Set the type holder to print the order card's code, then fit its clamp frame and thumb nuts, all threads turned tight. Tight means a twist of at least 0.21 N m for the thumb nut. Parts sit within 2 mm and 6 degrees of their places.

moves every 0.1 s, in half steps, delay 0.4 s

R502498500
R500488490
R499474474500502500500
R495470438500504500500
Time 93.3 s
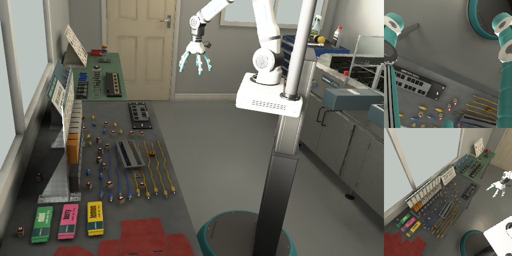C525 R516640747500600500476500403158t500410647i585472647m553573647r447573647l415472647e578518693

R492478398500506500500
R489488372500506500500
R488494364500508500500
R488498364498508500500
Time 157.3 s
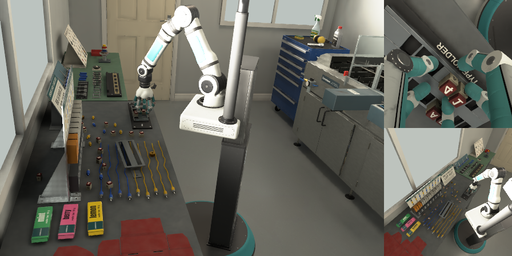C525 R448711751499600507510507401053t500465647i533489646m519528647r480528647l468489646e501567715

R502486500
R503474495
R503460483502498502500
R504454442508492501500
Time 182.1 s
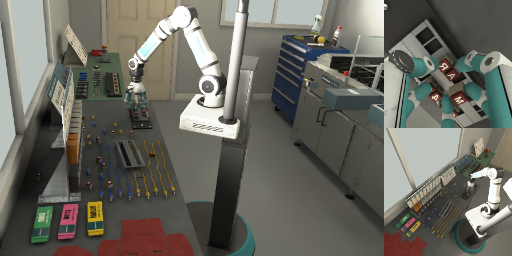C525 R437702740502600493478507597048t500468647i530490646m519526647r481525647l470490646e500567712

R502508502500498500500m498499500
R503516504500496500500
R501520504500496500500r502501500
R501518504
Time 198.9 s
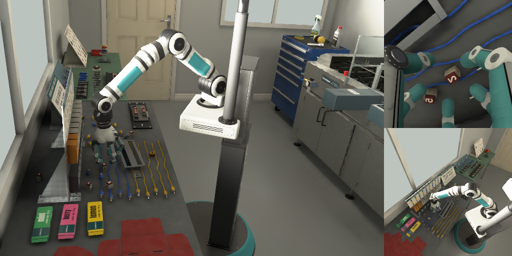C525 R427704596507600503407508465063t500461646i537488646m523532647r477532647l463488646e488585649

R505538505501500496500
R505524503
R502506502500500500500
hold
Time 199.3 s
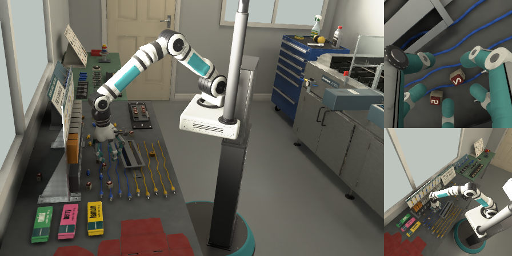C525 R428703598515599505407516466063t500461646i537488646m523532647r477532647l463488646e487586649

hold
R502512502t500503500i497501500m498497500r502497500l503501500
R504528501t500504500i496502500m497496500r503496500l504501500
R504530501i496502500r503496500l504501500
R502522502t500504500i496501500m497496500r503496500l504501500
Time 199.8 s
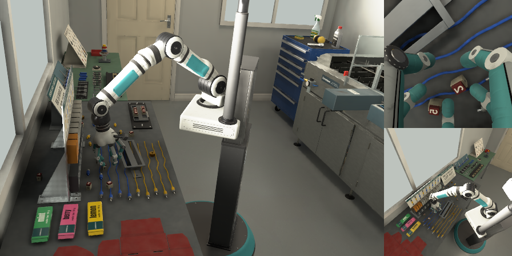C525 R429707598516598506407517467063t500461646i537488646m523532647r477532647l463488646e485589648

R502512502t500502500i499500500m499499500r500499500l501500500
Rt500501500i499500500m499499500r501499500l501500500
Ri499500500m499499500r501499500l501500500
hold
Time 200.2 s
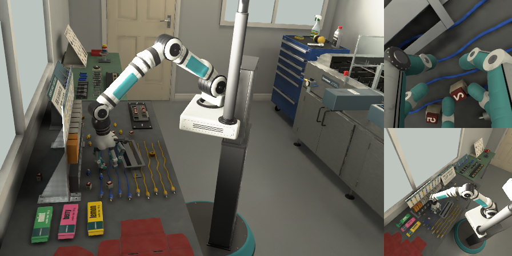C525 R429711598516598506407517467057t500464646i534489646m521529647r479529647l465489646e484591647

hold
Rr501499499
hold
R502494502
R502478502i499500500
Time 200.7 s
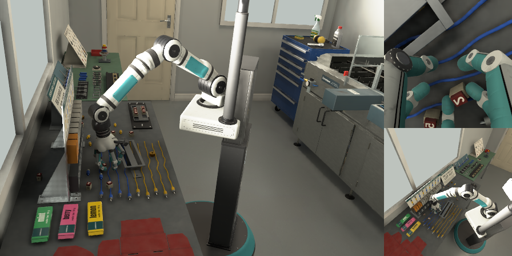C525 R429714598516598506407517467051t500466646i531490646m519527647r481527647l468489646e483592646

R503458508500504500500
R506434533500512500500
R512422567500522500500
R518440598500534500500
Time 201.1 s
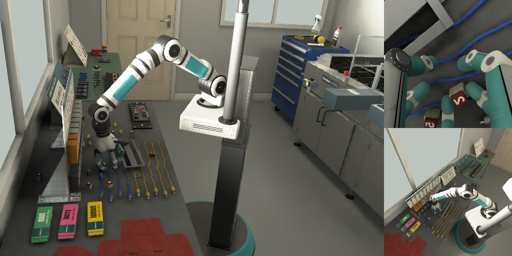C525 R429714598516598506407517467050t500466646i531490646m520527647r481526646l468490646e483592646

R521472618500542500500
R520490626500544500500
R521496628500546500500
R523498628502546500500
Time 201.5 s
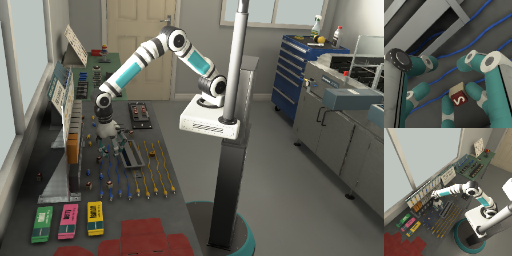C525 R430700608516599503404517478050t500466646i531490646m520527647r481526646l468490646e488582653

R525498628502544500500
R523498628502544500500
R523498628502544500500
R523498628500546500500
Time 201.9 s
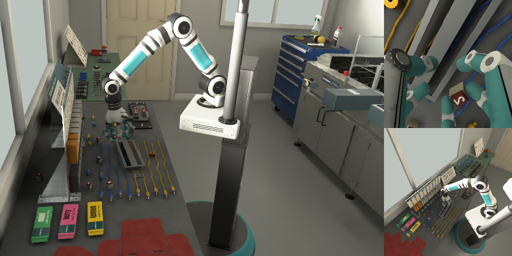C525 R435698635517599497402517511050t500466646i530490646m520527647r481526646l468490646e494571668

R523498628500546500500
R523498628502544500500
R522498626502544500500
R520498626502544500500
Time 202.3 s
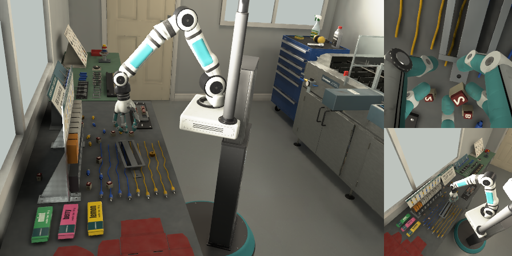C525 R439698662515599492411517543050t500466646i530490646m520527647r481526646l468490646e500565681

R521498628502544500500
R523498628502544500500
R521498628502544500500
R520500626502544500500
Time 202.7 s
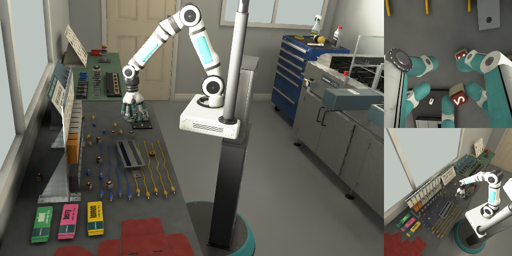C525 R444698689511598487431517571050t500466646i530490646m520527647r481526646l468490646e505561693

R519504618502542500500
R515514587502530500500
R509522551502518500500
R502516524502508500500
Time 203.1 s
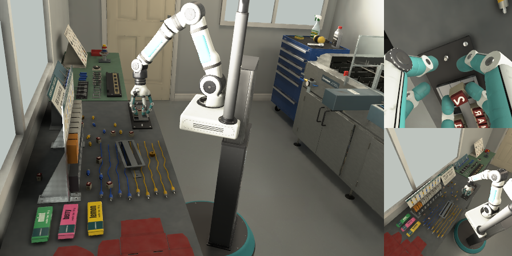C525 R449698717507598484459518589050t500466646i530490646m520527647r481526646l468490646e508561702

hold
R502500500
hold
hold
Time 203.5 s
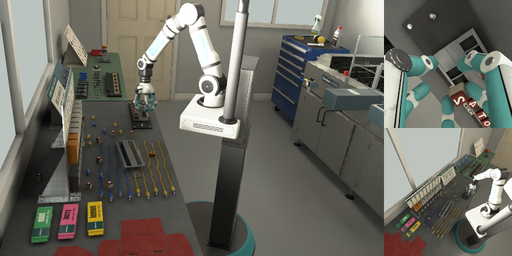C525 R451701733504598483478518596050t500466646i530490646m520527647r481526646l468490646e507563710

R500506502500498500500
R498514502500496500500
R498518500
R500520500
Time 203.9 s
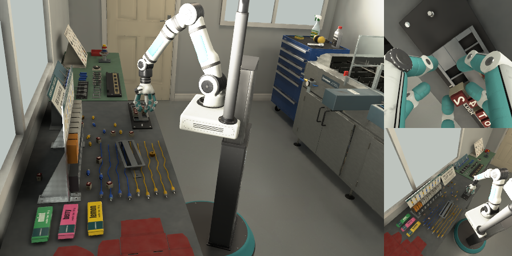C525 R451702733504599483478517596050t500466646i530490646m520527647r481526646l468490646e507563711

R502520500
R504518501
R504514501
R502508500
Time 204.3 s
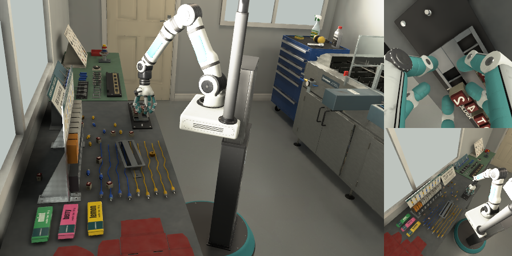C525 R451705733504599483476517596050t500466646i530490646m520527647r481526646l468490646e505564712

R502506500
R502504500
hold
hold
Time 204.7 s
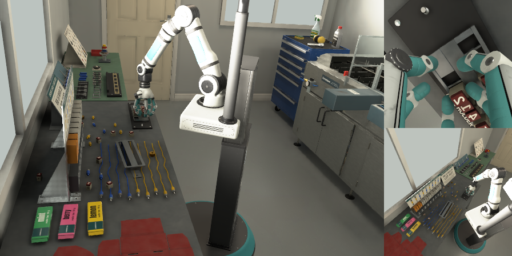C525 R451709733504598483476517596050t500466646i530490646m520527647r481526646l468490646e502566714

R502498500
R504498497t500499500i502500500m500501500r500501500l499500500
Rt500497500i505499500m502503500r498504500l497499500
R502498498t500495500i506498500m503505500r496505500l495498500
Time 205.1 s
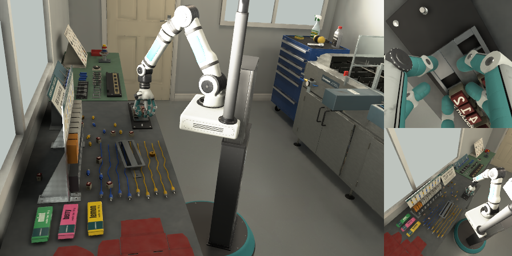C525 R451710733504598483476517596050t500466646i530490646m519527647r481526646l468490646e501566714

R500496500i505498500
R502494500m502503500
R502492502
R502486500l499500500
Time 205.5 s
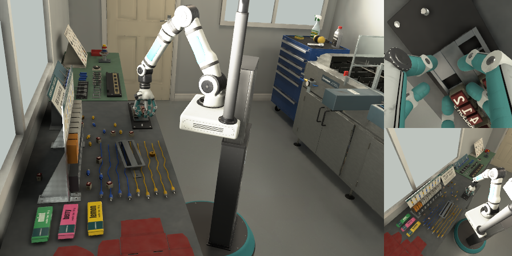C525 R451710733504599483476517596054t500464646i533489646m520528647r480528646l467489646e501566714

R498472498
R488460492
R455458475498502500500
R419464457496506499500
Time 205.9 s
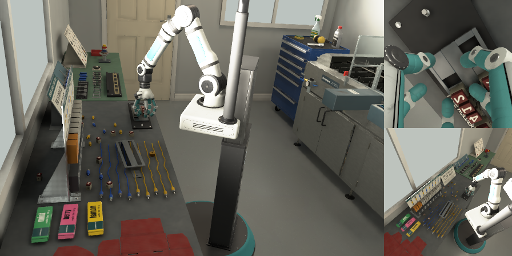C525 R451709733504599483476517596062t500461646i537488646m523532647r477531646l463488646e502566713

R397480445496508499500r500501501
R386492441496508499500
R381498438494508499500
R381500438494508501500
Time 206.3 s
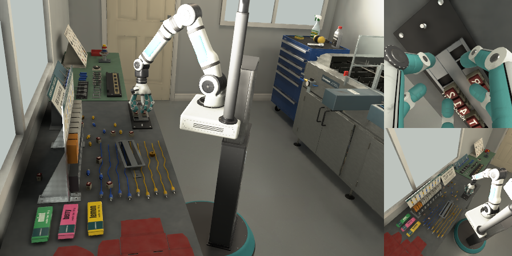C525 R446702730504598483477517596062t500461646i537488646m523532647r477531646l463488646e504564710

R383500437494508501500
R383498437494508501500
R381498438496510503500
R382500440496510503500
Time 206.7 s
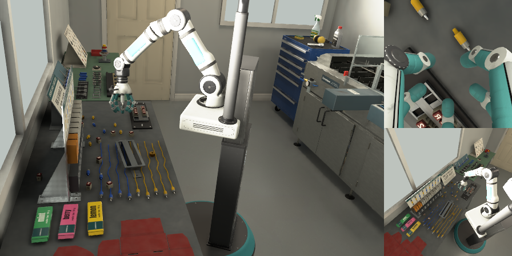C525 R419699716505598479484521596062t500461646i537488646m523532647r477532647l463488646e492570707

R384510439494508501500
R393520444494508501500
R420532461496506503500
R453536478
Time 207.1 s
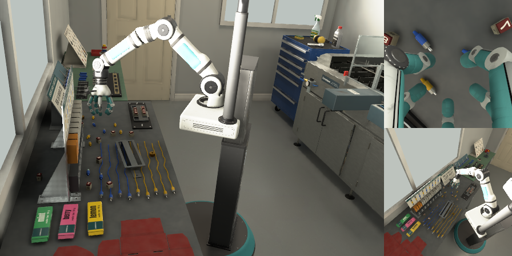C525 R392699702503597476490524597062t500461646i537488646m523532647r477532647l463488646e477582703

R482522493498502502500
R498506498
hold
R502498502
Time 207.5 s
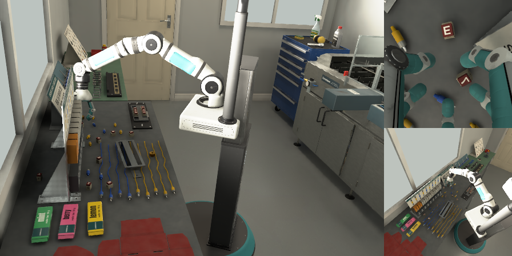C525 R372705692502596474494527596062t500461646i537488646m523532647r477532647l463488646e464599700

R502500502t500501501i499501500m499498500r502498500l501501500
R503514504t500504501i496502500m497496500r503495500l504502500
R503526504t500504500r503495500
R502528502t500506500i496501500m497496500r503495500l504501500
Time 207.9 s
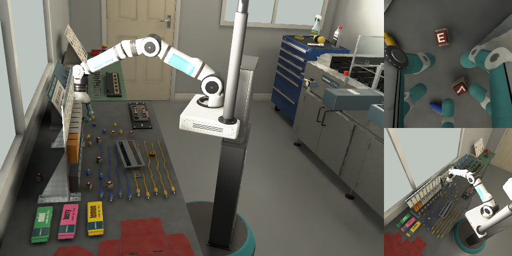C525 R370707691502596473495527596062t500461646i537488646m523532647r477532647l463488646e462602699

R502522502t500502500i499500500m499499500r501499500l502500500
R504512501t500502499i499500499m499498499r501498499
Rt500501500i499500500m499499500r501499500l501500500
Rt500502500m499498500r502498500
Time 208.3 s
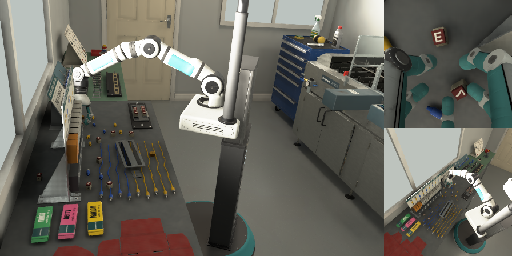C525 R370711691502596473495527596054t500465647i534489646m520528647r479528647l466489646e461604699

Rt500501500m499499500r502499500
hold
Ri498501500r501500500l502501500
hold
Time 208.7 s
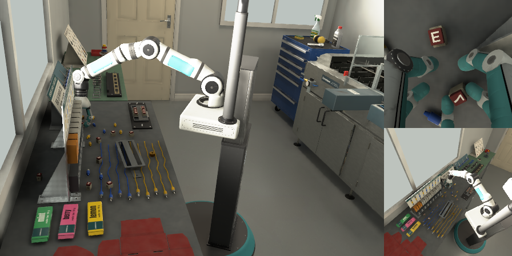C525 R371713691502596473495527596050t500467646i532489646m519527646r480526647l468489646e460606699

R502494502
R502478502r501500499
R509458505498498500500
R535434516
R566422531500496500500m498499500
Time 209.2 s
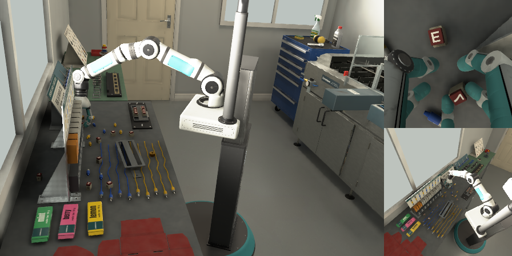C525 R371713691502596473495527596048t500468646i531490646m519526647r481526647l469490646e460606699

R598440548500494500500
R620470558500492500500
R629490562500492500500
R631496562500492498500
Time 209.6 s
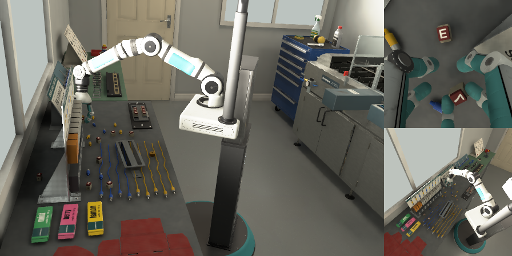C525 R373705692502596472494528596048t500468646i530490646m519526647r481526646l470490646e464599700

R631500562500492498500
R631500562502492498500
R633500562502492498500
R631500560500492498500
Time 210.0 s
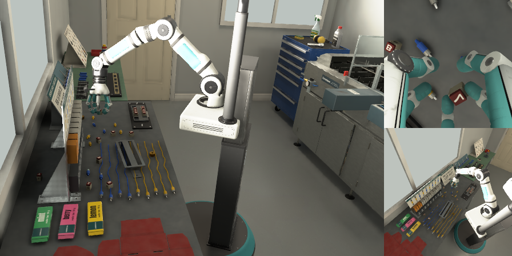C525 R394697702502596472490528596048t500468646i530490646m519525647r481526646l470490646e479580704

R629500560500492498500m498500499
R620504558502492500500r502500500
R589514543502494500500
R553524525
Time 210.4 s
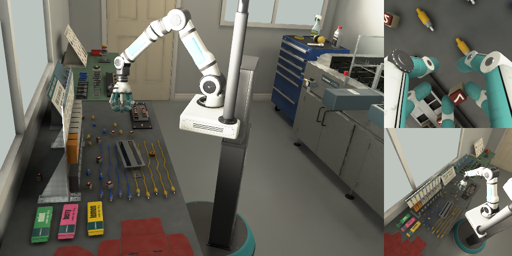C525 R425697716504596473484527595048t500468646i530490646m519525647r481526646l470490646e494569708

R524518512500498498500r502500500
hold
hold
hold
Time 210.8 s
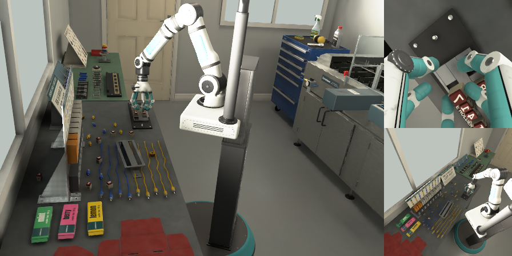C525 R449699727505596473479527594048t500468646i530490646m519525646r481526647l470490646e506563711

R500506502500504500500m499501500
R500516502500506500500
R500520502500506500500r503499499
R502520502
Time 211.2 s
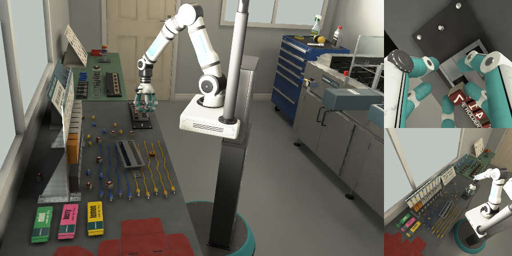C525 R452701729505596473478528594048t500468646i530490646m519525646r481526647l470490646e506564712

R502518502
R502518500
R502512500m498499500
R502508500
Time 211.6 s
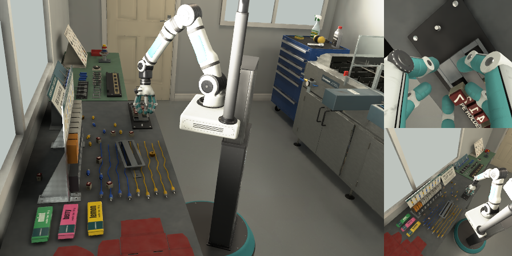C525 R452704729505596473481528594049t500468646i530490646m519526646r481526647l470490646e504565713

R502506500
R502506500
hold
hold
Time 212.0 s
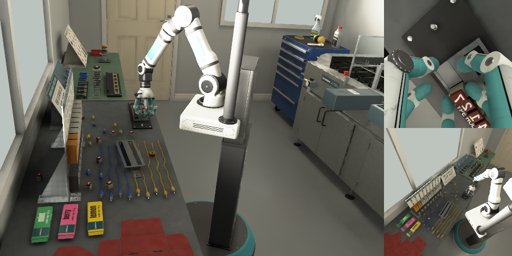C525 R452708729505596473482528594048t500468646i530490646m519527647r482526647l470490646e502566715

hold
hold
Rr502499500
hold
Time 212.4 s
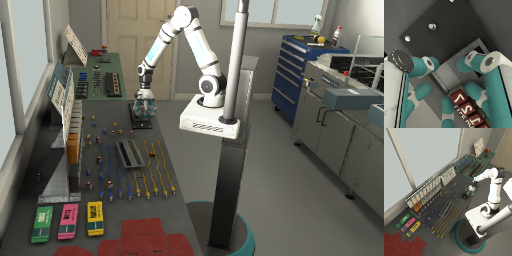C525 R452709729505596473482528594048t500468646i530490646m519526647r482526647l470490646e501567715

Rm497499499
hold
hold
R504498497t500496500i504499500m500503499r499503499l496499500
R503498495t500493500i507498500m503507499r496506499l493498500
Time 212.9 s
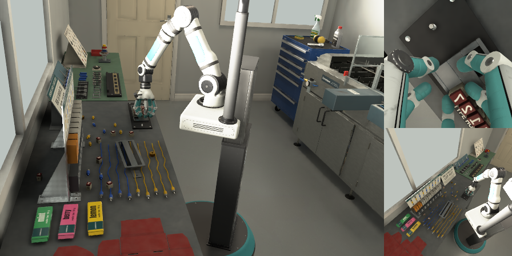C525 R452709729505596473482528594048t500468646i530490646m519526647r482526647l470490646e501567715

Rm503508499r496507499
R502498498m504507500r496506500
R502496500m502502500r498502500
R502494500m502499501r499500501
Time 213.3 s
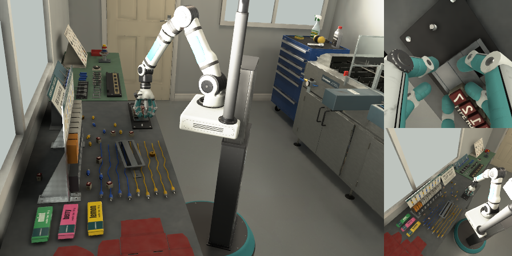C525 R452709729505596473482528594048t500468646i531490646m519526646r481526647l469490646e501567715

R502492502
R502488500
R501474496
R500462486500496498500
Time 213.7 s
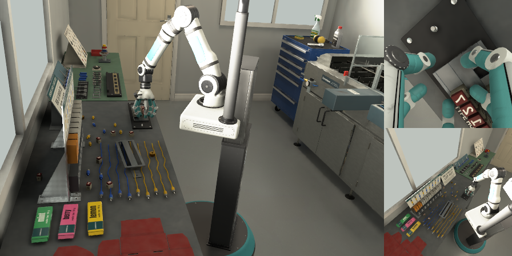C525 R452709728505596473482528594063t500461646i537488646m522533646r477532646l463488646e501567715

R494460456496488499500
R488468423491480497500
R484482399487472496500
R480492390487468496500
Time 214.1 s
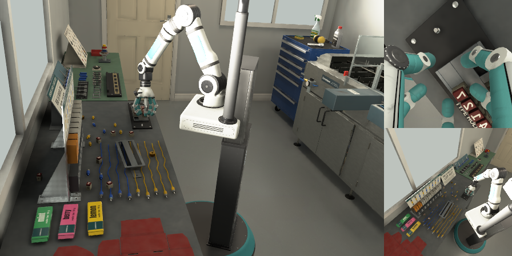C525 R452705728505596473482528594062t500461646i537488646m523532647r477532647l463488646e503565713

R480498388487468494500
R482502385487470494500
R482508387487470494500
R483514395487472494500
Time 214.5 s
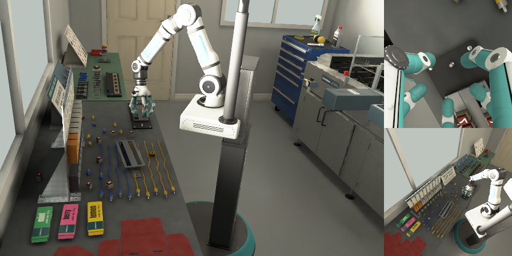C525 R449699710512594468467534588062t500461646i537488646m523531647r477532647l463488646e504563707

R488524423491478495500
R494532454493486497500
R498524480
hold
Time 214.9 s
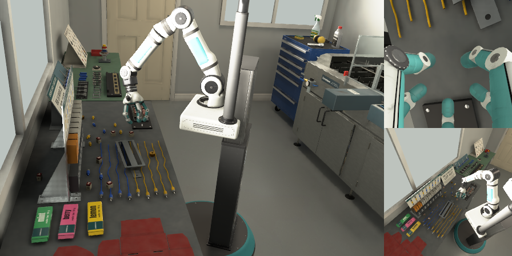C525 R445700688523591465452542577062t500461646i537488646m523531647r477532647l463488646e496566699

hold
hold
R502512502t500501500i499500500m499499500r502498500l501500500
R503528504t500504500i496501500m497496500r503495500l504501500
